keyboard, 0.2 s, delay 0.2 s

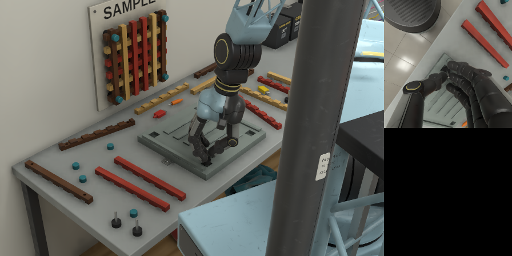R 60 769 1050, -19 98 2, -98 -19 10, 1, tips 0 -14 175, 30 7 177, 0 11 178, -30 7 177. Camera 1676, 1 56 83, 100 -2 0

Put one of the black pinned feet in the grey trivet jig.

> f4 x1
